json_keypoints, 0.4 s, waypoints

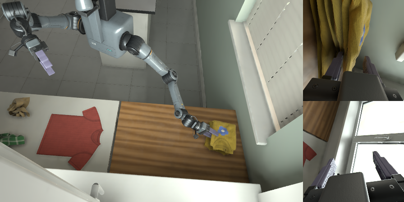R 576 121 1416, 33 82 -47, 17 44 88, 93. L 212 956 847, -10 95 -29, -3 29 96, 51. Base. Camera 904 759 2093, -49 -21 -84, -46 89 5
{"right": {"points": [535.6, 22.9, 1472.1, 565.9, 96.2, 1365.8, 585.2, 145.8, 1465.4]}, "left": {"points": [223.3, 841.6, 882.5, 210.5, 966.1, 881.4, 212.8, 945.3, 813.3]}, "base": [0.0, 0.0, 0.000]}

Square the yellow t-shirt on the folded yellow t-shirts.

{"right": {"points": [536.0, 22.9, 1472.3, 566.2, 96.1, 1365.9, 585.5, 145.7, 1465.6]}, "left": {"points": [221.3, 842.1, 885.6, 210.0, 966.7, 883.3, 211.8, 945.3, 815.3]}, "base": [-0.3, -0.1, 0.000]}
